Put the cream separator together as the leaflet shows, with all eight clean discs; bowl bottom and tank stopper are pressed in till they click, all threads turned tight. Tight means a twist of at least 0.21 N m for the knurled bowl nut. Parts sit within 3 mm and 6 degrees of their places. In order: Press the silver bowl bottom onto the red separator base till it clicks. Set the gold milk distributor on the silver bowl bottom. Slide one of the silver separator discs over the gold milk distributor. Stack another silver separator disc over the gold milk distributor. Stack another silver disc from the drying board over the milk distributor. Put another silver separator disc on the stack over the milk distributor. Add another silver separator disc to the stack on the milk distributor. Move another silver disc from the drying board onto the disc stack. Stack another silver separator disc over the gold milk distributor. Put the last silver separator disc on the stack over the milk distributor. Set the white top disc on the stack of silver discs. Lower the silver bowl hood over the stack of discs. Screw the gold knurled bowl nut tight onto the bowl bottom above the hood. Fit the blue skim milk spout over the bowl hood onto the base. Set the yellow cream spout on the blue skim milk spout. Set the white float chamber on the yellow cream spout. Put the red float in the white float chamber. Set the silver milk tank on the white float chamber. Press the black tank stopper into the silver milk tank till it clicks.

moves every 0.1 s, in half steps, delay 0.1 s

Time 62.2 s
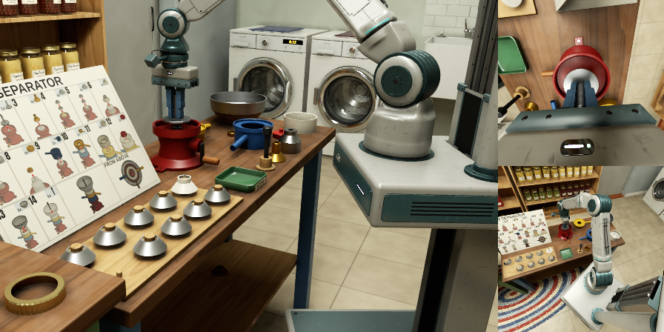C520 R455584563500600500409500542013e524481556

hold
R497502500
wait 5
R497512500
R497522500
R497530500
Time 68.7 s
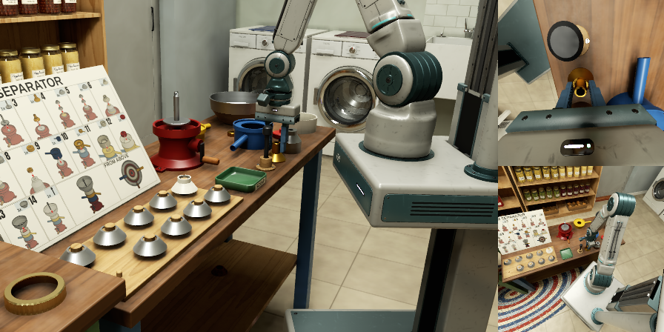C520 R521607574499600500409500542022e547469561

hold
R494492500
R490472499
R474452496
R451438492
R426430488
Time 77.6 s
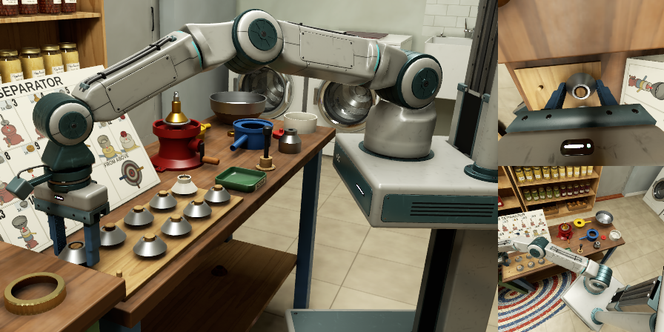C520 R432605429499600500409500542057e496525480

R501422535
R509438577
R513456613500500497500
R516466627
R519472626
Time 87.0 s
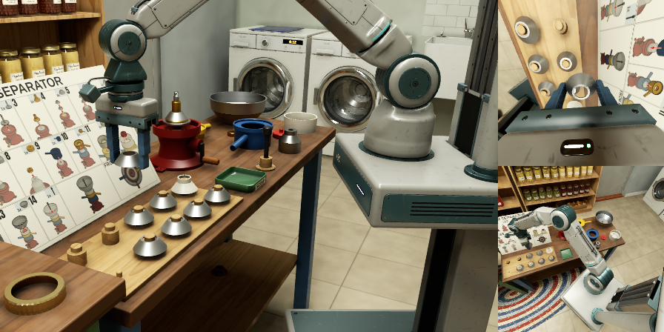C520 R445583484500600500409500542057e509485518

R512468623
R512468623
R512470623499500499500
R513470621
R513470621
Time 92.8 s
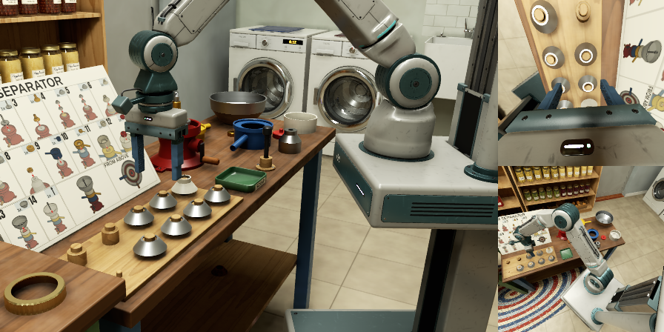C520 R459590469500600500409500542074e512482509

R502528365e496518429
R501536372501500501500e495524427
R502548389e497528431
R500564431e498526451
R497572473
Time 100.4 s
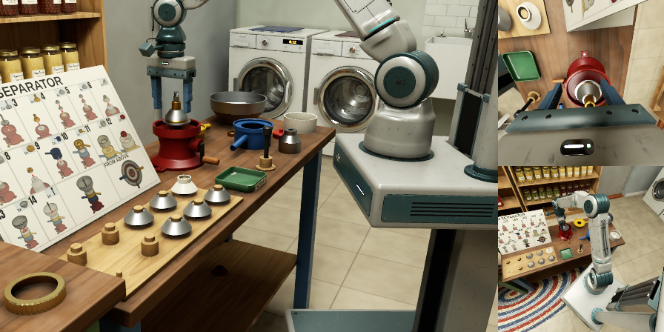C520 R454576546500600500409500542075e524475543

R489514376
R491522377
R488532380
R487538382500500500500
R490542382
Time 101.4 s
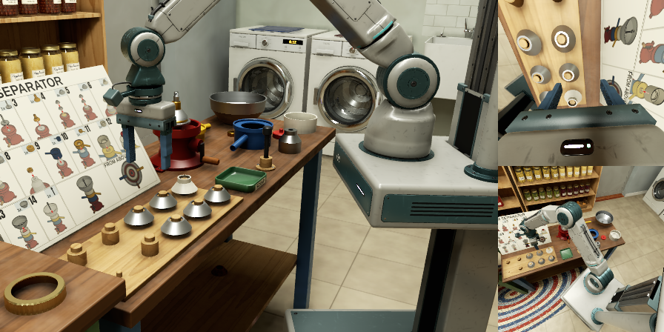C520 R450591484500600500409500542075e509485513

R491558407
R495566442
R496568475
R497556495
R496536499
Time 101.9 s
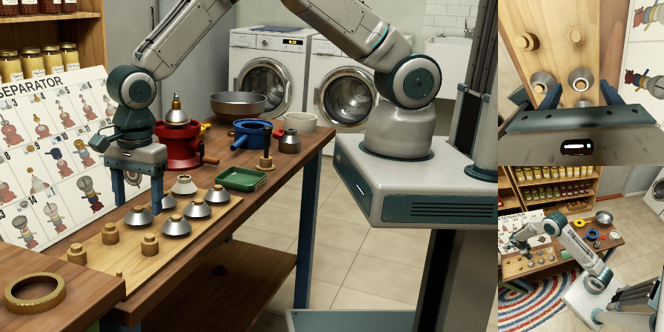C520 R449606467500600500409500542075e502496504

R497518500
hold
hold
hold
R497502500500500500480
hold
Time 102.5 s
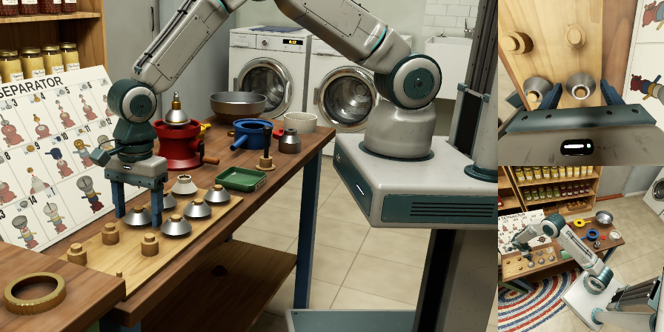C520 R450609468500600500409500542075e501497504

hold
hold
R496498499
R496480499500500500496
R497456500
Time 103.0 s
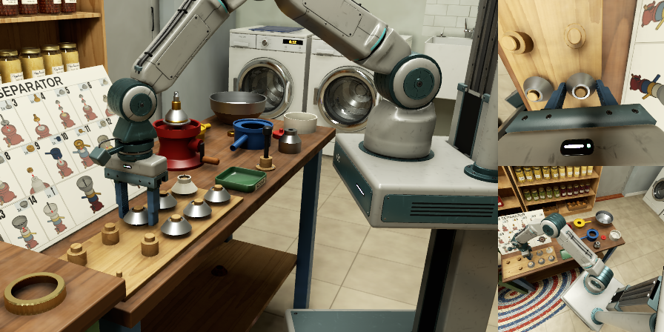C520 R449607468500600500409500542057e502496504

R497430503
R498414517
R499420558e554426553
R502434598e557426572
R502450625e559432576
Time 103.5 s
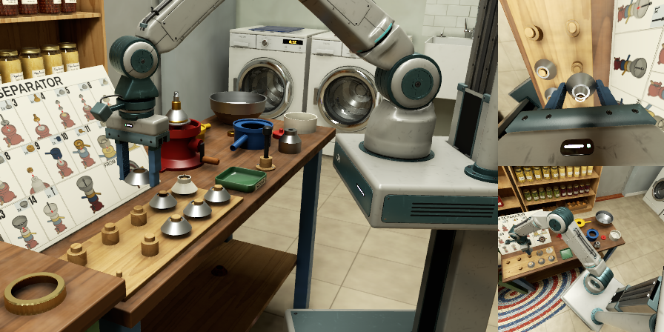C520 R450588479499600500409499542057e510484513

R504458629
R505462630
R507460631
R507460631
R505462630
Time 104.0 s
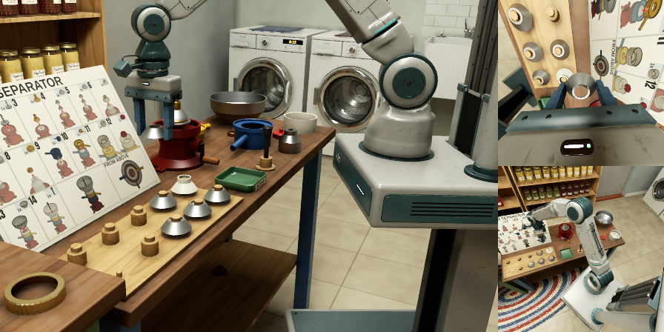C520 R452577513499600500409499542057e520475530

R502462630499500499500
R504462632
R504460632
R505464627
R504476613
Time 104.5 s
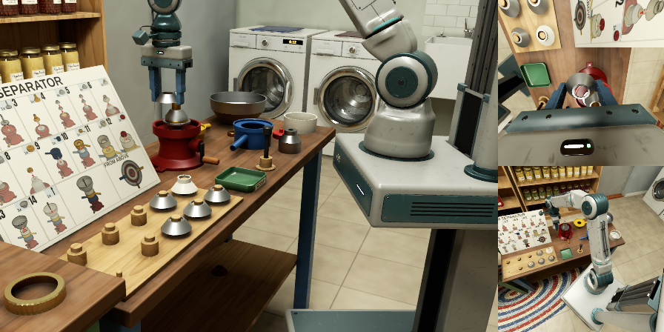C520 R454566547500600500409500542057e528472543

R502488595
R500502569
R500510545
R499510523
hold
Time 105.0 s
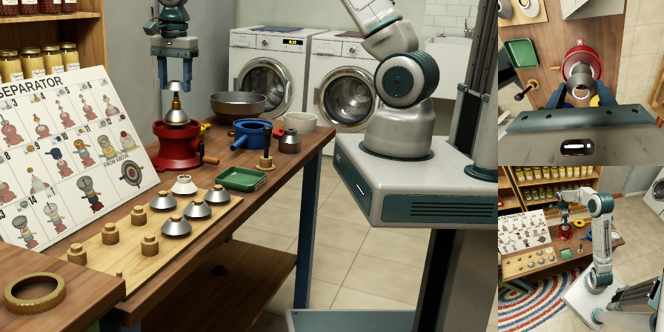C520 R455565563500600500409500542057e529474549

R496502502
hold
R497506500
R497518500
R497534500
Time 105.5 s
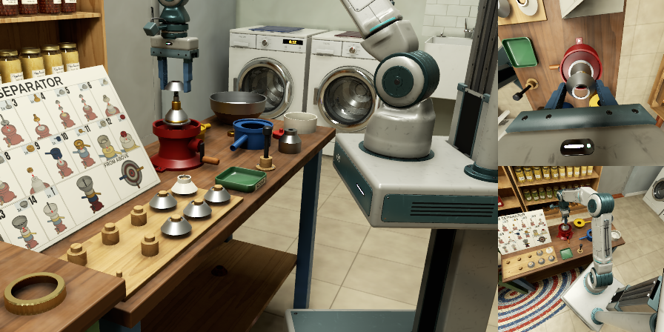C520 R456566563500600500409500542057e529474550

R496550502
R497558500
R496558499
R496552499
R496536502
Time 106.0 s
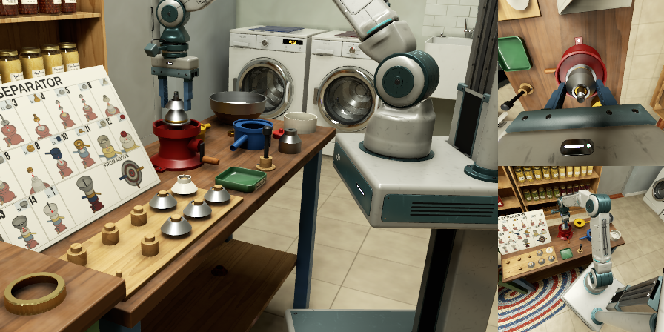C520 R455579563500600500409500542058e525478552

R499522501
hold
R497506500
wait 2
R497506500501500499517
hold
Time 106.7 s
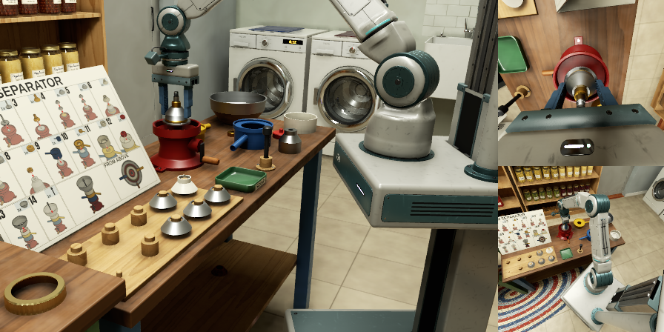C520 R455582563500600500409500542058e524479552

hold
hold
R496496499
R497480495
R497466482
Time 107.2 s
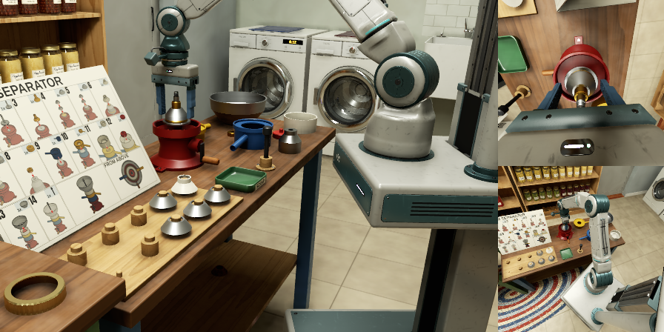C520 R455580563500600500409500542075e524478551

R503466452
R506478420
R510500392
R511520376
R512530369
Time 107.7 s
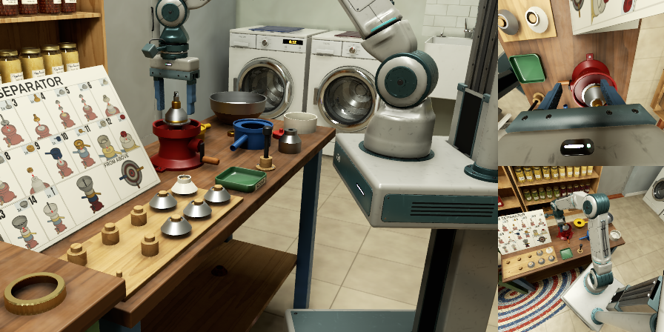C520 R458577541500600501409500542075e526473541

R513532370
R513532370
R513532370
R512532369
R513532370e505490449
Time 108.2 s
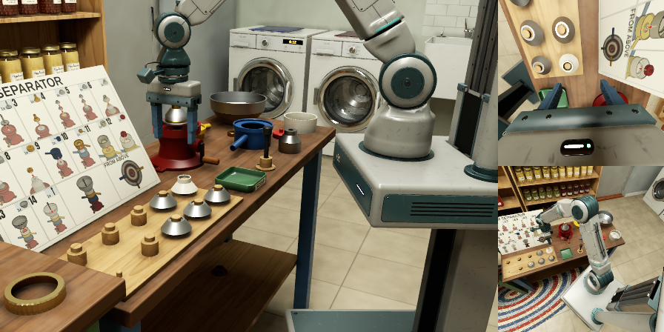C520 R462584507500600500409500542075e522473526

R513530370
R514530369
R513532367
R512534372
R512542380499500501500
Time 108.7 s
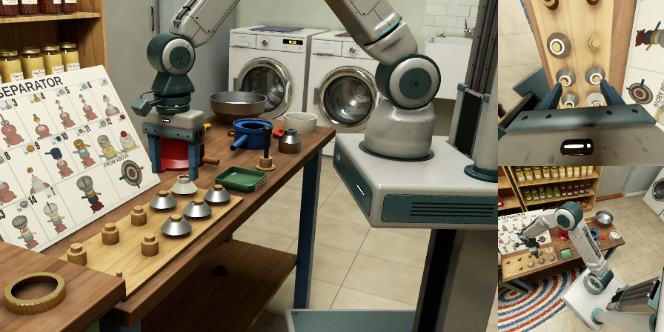C520 R467592473501600500409501542075e516478510

R511554397
R506568436
R501572474500500500500
R498558496
R497538497
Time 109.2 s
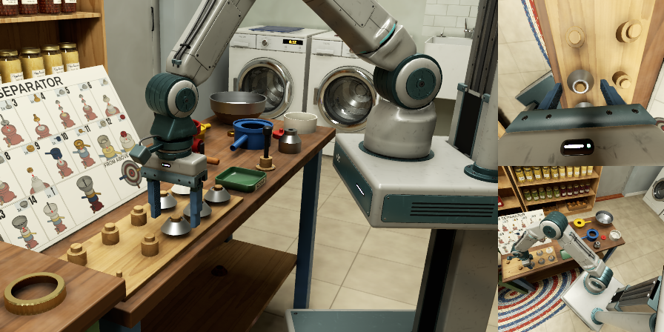C520 R469607459500600500409500542075e509488498

R497520500
R496508502
hold
hold
R499502499500500500480
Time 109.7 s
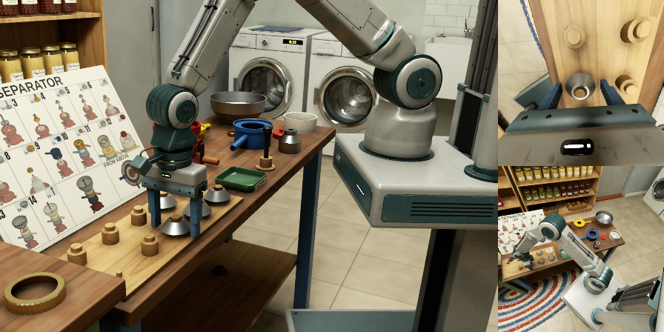C520 R469609459500600500409500542075e508489498

hold
hold
hold
R496498499
R496482499500500500496
R496458502
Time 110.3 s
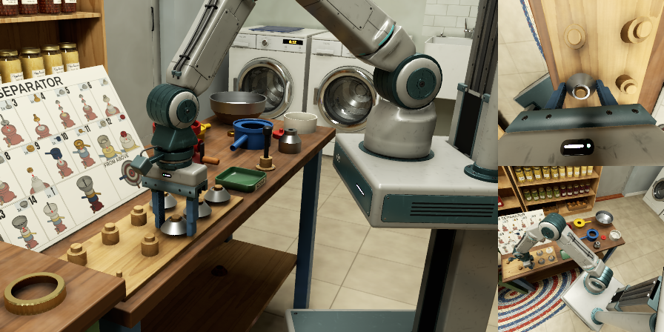C520 R469609459500600500409500542058e509488498

R498432506
R496420520
R489428557
R483444597
R480456619
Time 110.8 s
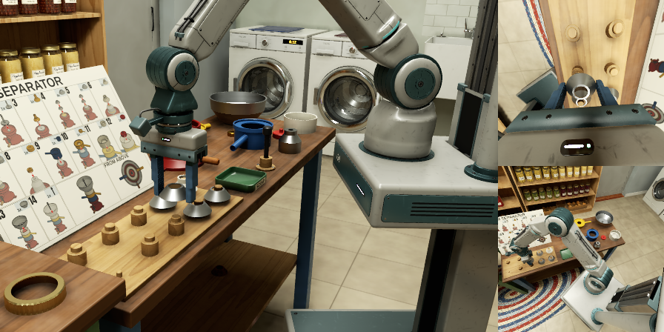C520 R468591467499600500409499542057e517477508

R481460622500500497500
R482464623
R481466624
R481466624500500500500
R481464624
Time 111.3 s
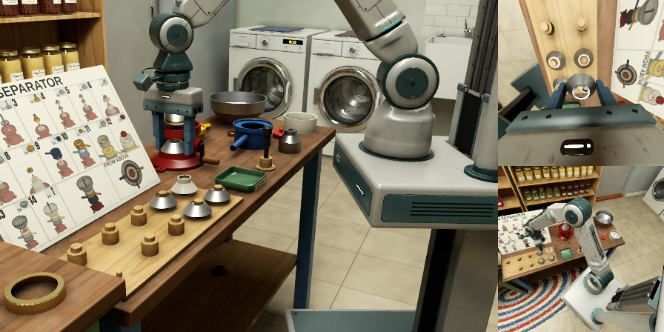C520 R464581496500600500409500542057e523472522

R482464623
R482464623
R481466624
R481466624
R481466624
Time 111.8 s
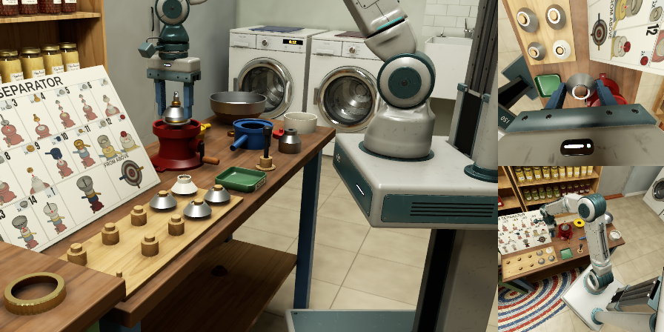C520 R459571532500600500409500542057e529469537

R482468620e535490545
R483478607
R484490590
R488504564
R491510543500500500500
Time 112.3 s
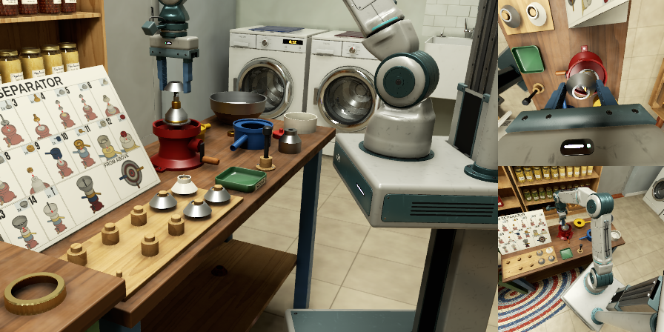C520 R456564559500600500409500542057e530473548

R494510522
hold
hold
hold
R497516500
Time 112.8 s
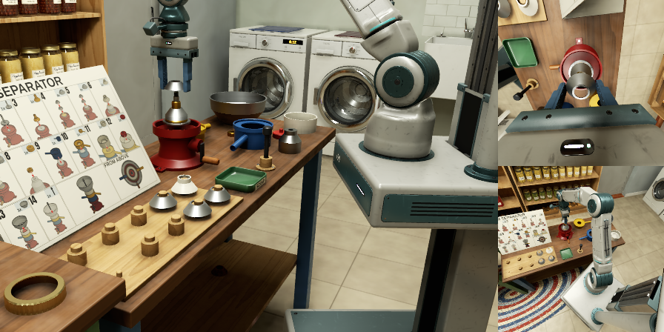C520 R455565563500600500409500542057e529474549

R497532500
R497548500
R496556502
R497556500
R497550500
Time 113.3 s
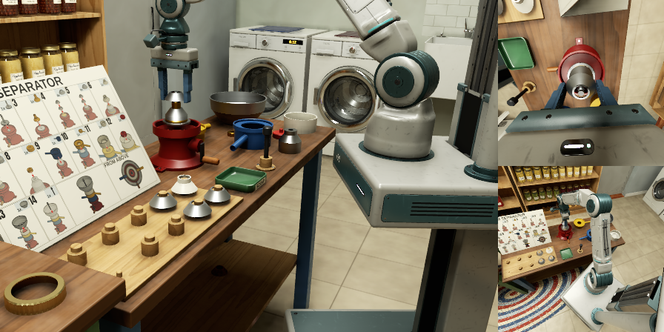C520 R455575563500600500409500542057e526477551

R497536500
R497522500
R497512500
hold
hold
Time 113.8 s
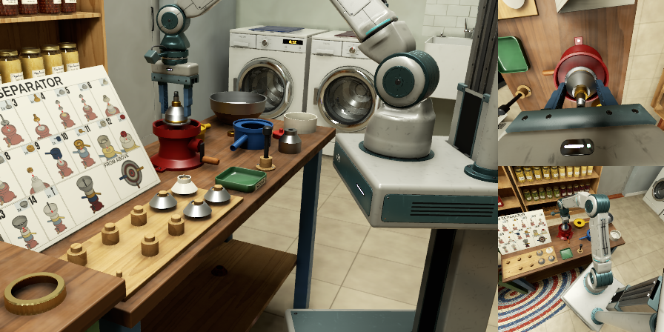C520 R455581563500600500409500542058e524479551

R497506500500500500517
hold
hold
hold
R496490499
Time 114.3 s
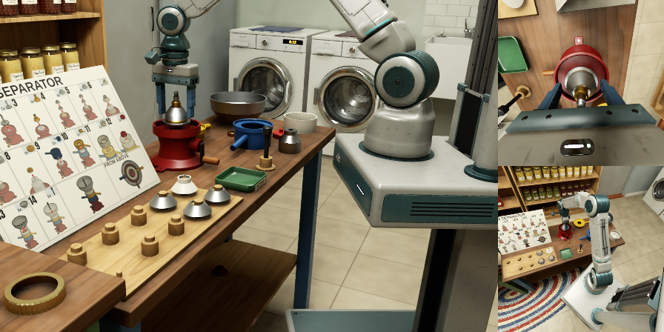C520 R455581563500600500409500542075e524479552

R497472495
R503458476
R511454448
R516472418
R522504394
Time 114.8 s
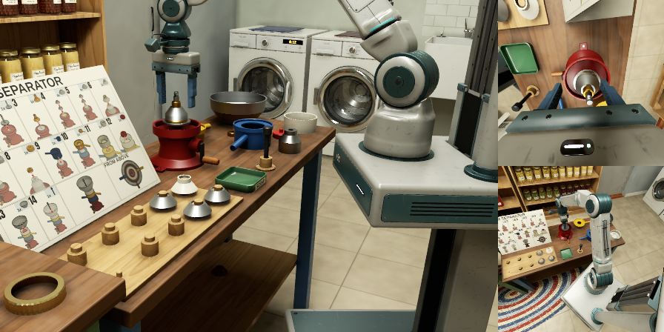C520 R458572553499600500409500542075e529473546

R526530379
R528540375
R528542375
R528542375
R529542376
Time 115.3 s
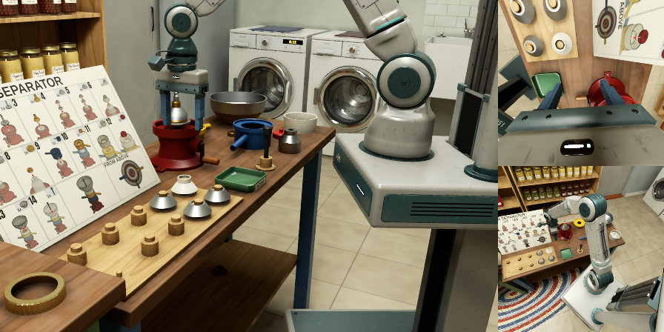C520 R466581521500600500409500542075e528470532

R529542376
R529542376
R528542375
R528548381
R524558391500500500500
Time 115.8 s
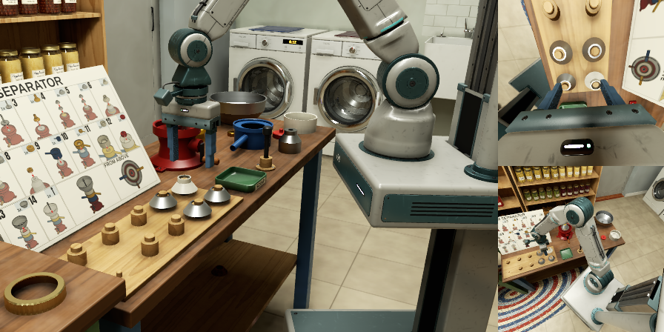C520 R474592489500600500409500542075e522472517

R518566420
R509574457
R501568487
R499552499
R499530499
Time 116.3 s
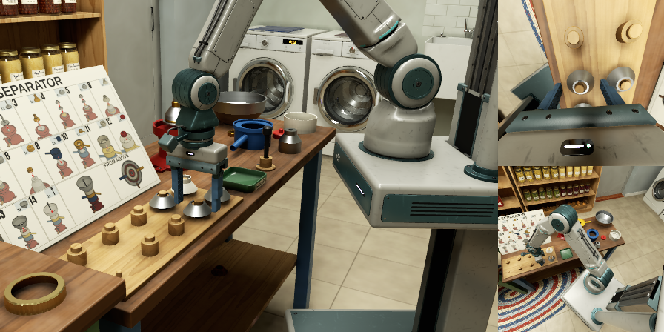C520 R477608478500600500409500542075e514481507

R497514500
hold
hold
hold
R499502499500500500480
hold
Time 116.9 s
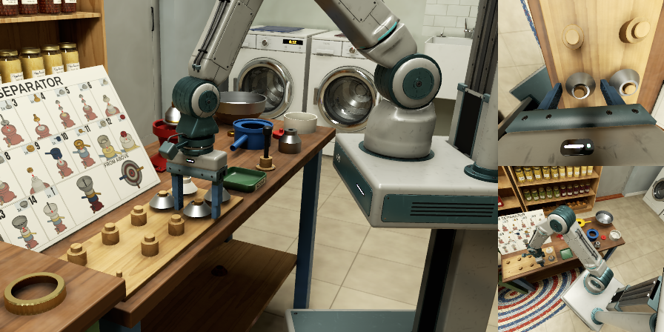C520 R477609478500600500409500542075e513481507

hold
hold
R497492500
R497474500500500500496
R496450502
R495426506
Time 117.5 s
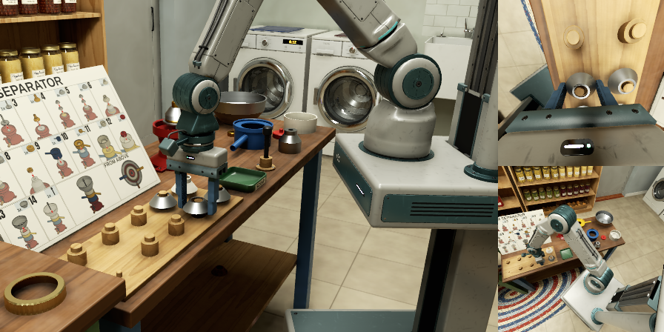C520 R477605478500600500409500542057e516478508

R489420530
R480428568
R472442598
R469452614
R469458617
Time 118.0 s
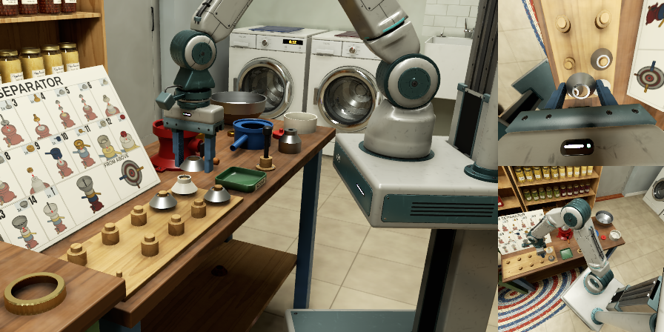C520 R473587494500600500409500542057e526469521

R466460617
R468460615
R468458615
R469458617
R468460618499500499500e537488546
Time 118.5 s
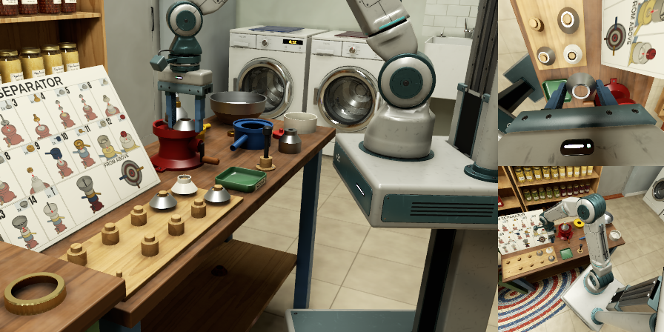C520 R466575524499600500409499542057e531467534

R466460617e533492545
R466460617e529494539
R471466608e525494532
R473480597e520496531
R478494576
